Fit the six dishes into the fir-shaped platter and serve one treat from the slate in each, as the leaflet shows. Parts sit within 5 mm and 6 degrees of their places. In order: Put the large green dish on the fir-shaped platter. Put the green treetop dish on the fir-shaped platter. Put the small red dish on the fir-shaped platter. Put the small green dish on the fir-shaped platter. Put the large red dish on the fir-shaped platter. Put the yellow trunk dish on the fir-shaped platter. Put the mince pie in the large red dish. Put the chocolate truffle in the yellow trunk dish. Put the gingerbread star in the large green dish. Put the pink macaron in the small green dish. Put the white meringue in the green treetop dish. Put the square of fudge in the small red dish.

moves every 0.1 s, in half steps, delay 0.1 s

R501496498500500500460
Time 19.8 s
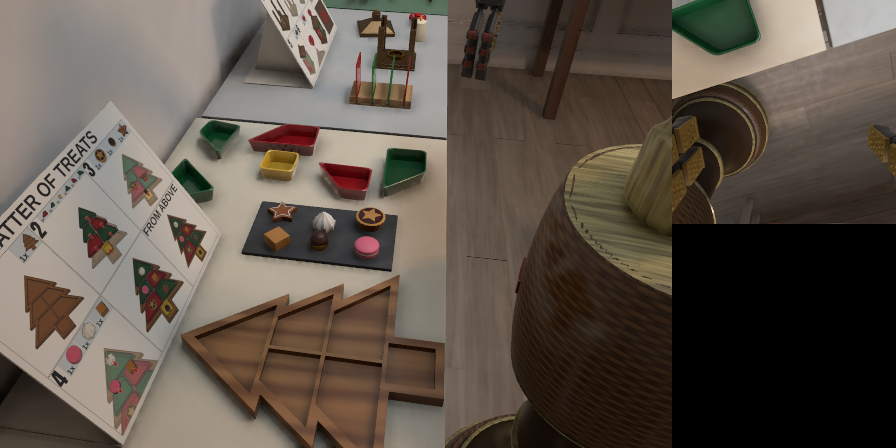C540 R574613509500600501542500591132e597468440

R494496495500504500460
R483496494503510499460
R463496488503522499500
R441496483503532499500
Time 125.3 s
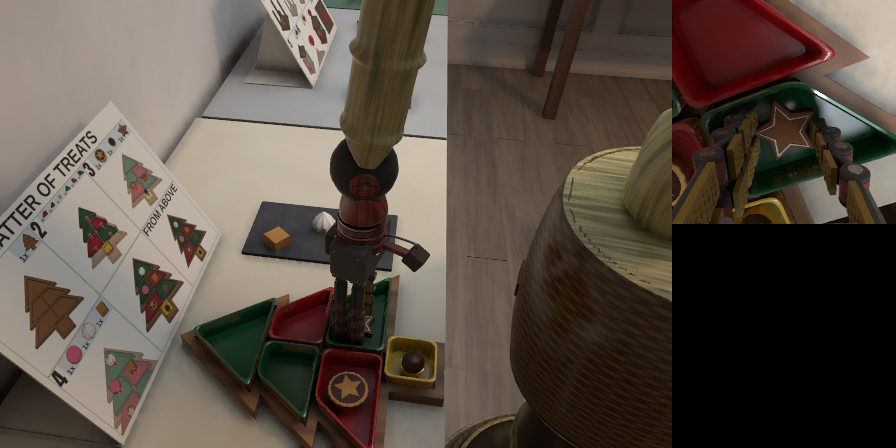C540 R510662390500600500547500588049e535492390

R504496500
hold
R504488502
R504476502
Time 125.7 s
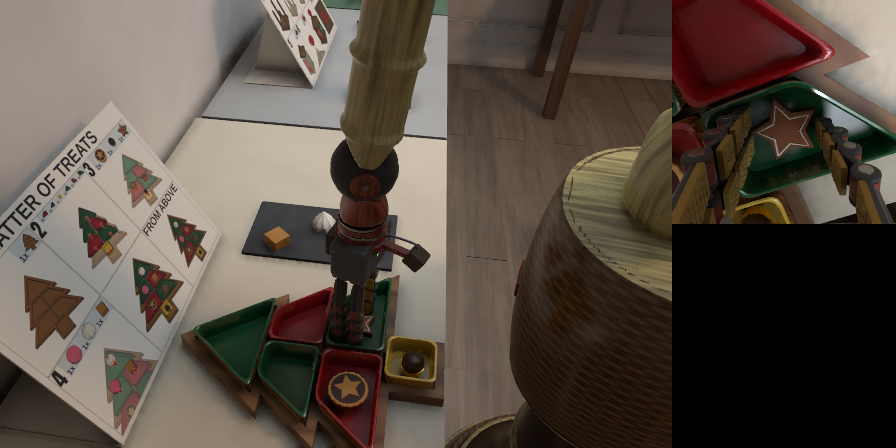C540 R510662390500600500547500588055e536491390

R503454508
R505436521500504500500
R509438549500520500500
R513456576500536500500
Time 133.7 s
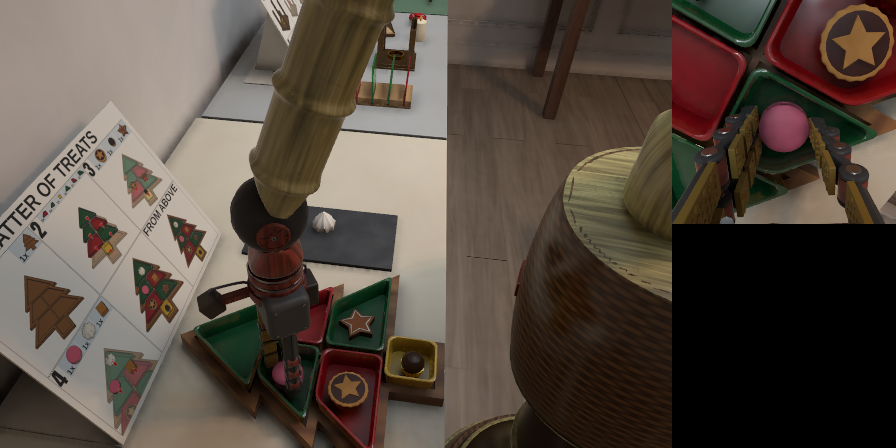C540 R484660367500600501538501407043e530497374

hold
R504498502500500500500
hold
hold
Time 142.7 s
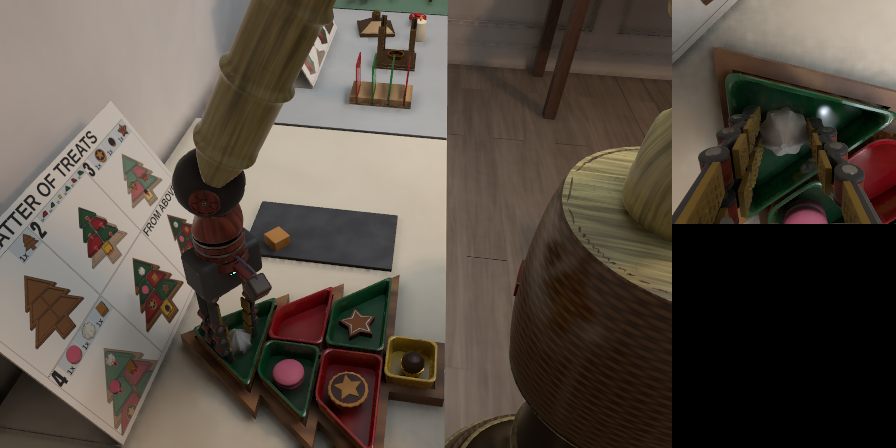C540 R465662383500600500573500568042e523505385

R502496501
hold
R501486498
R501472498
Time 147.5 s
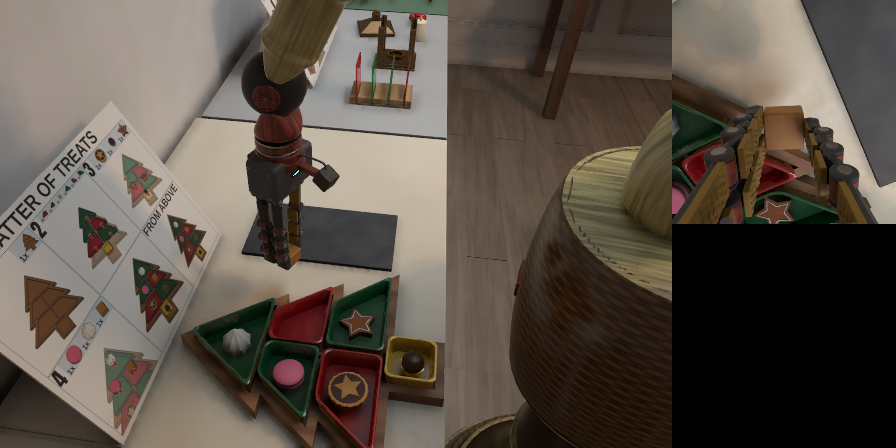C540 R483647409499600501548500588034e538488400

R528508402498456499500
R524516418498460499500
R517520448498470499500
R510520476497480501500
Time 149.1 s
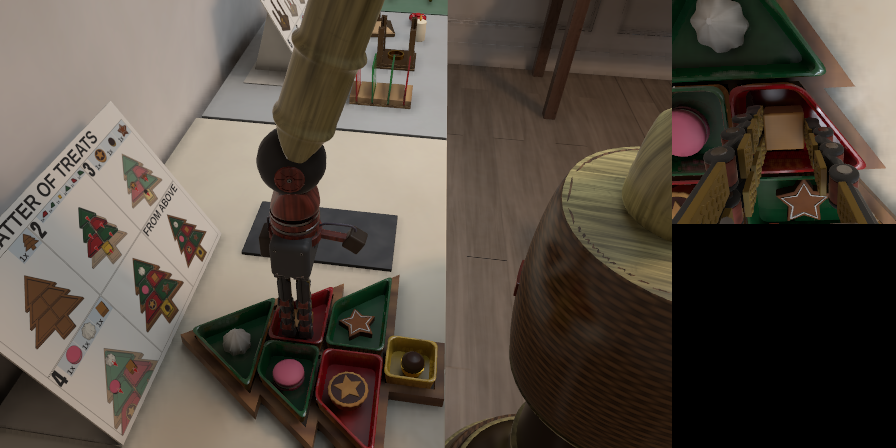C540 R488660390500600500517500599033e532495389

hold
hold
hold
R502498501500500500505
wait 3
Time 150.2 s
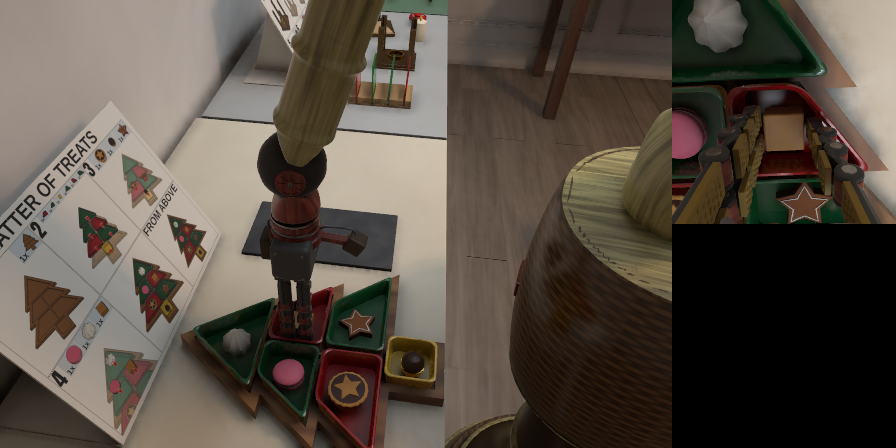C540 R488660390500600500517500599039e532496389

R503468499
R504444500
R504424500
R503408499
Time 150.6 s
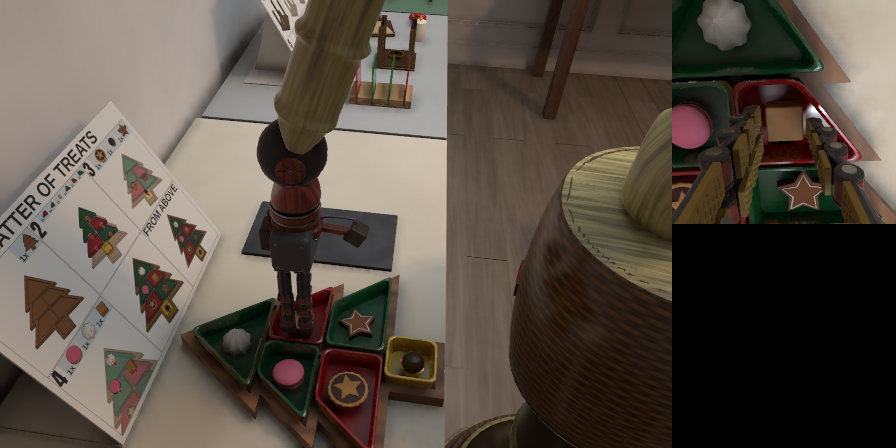C540 R488652390500600500517500599039e538488389

R505402498
R508398497
R511398497
R515400492
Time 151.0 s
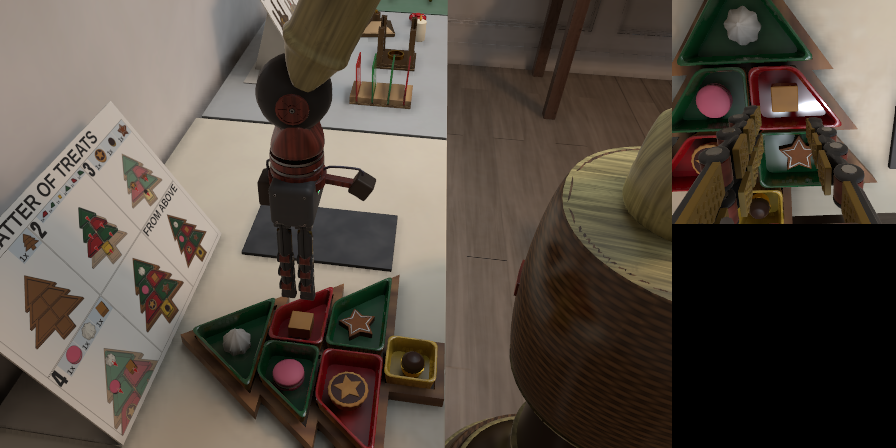C540 R490631389499600500517500599039e552474388

R522402487
R534408481
R547420474
R566446464
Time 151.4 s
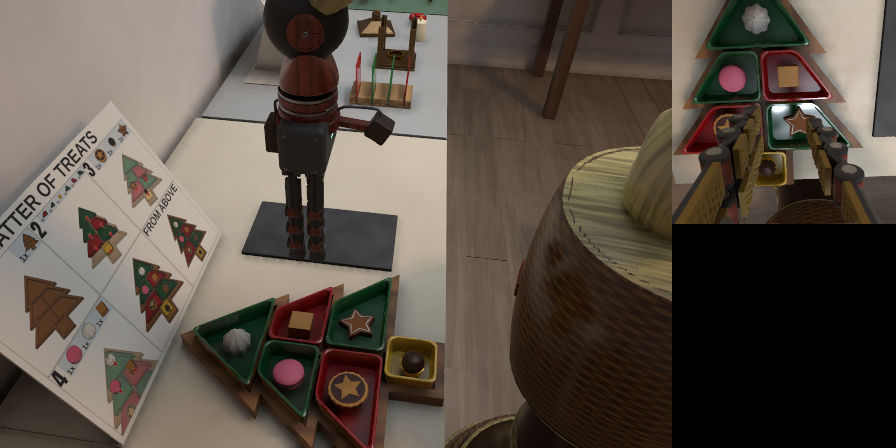C540 R495611386499600500517500599039e569463386

R578470457
R578488457
R568496463
R549498475
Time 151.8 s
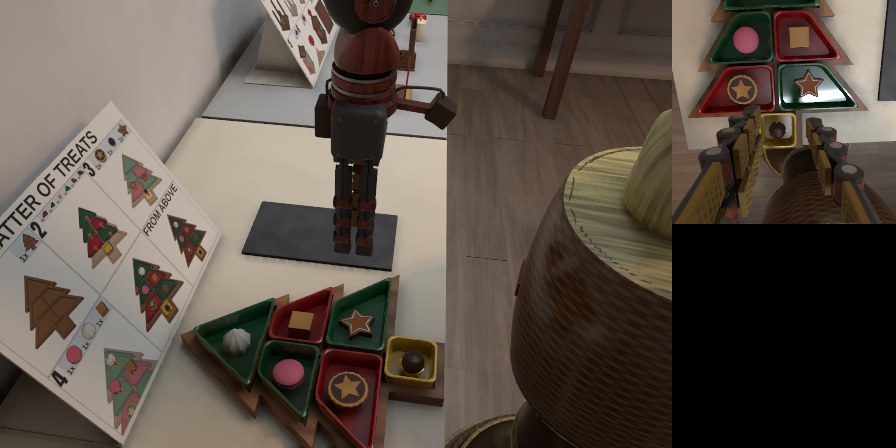C540 R511606377499600501517500599039e582459383

R530498486
R514498494
hold
hold
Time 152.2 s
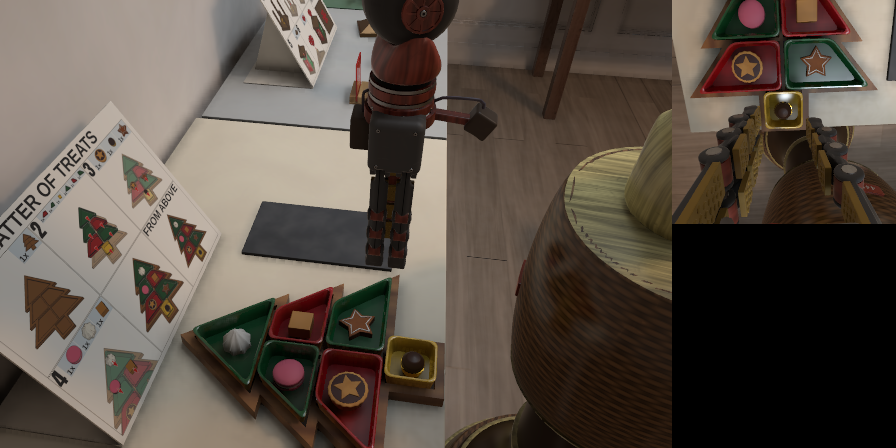C540 R516606374500600500517500599039e584458383

hold
hold
hold
hold
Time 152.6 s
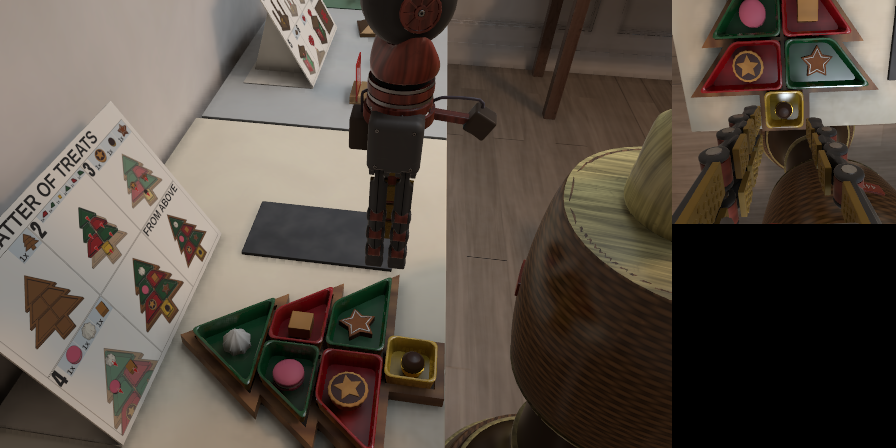C540 R516606374500600500517500599039e584458383

hold
hold
hold
hold
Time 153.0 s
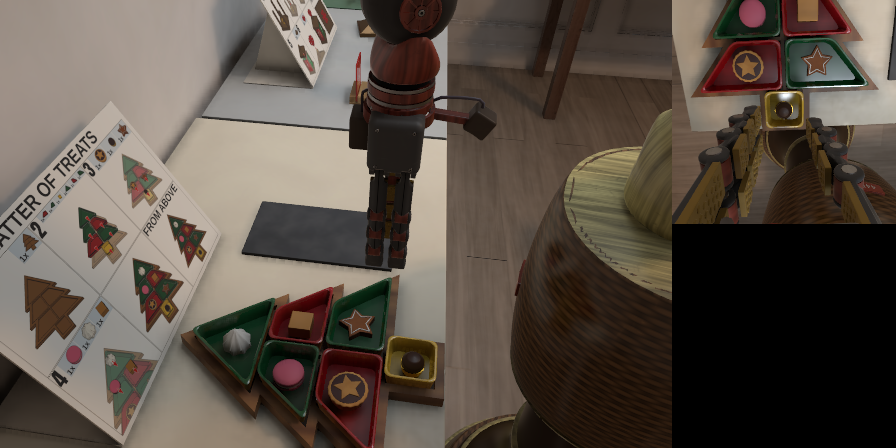C540 R516606374500600500517500599039e584458383

done
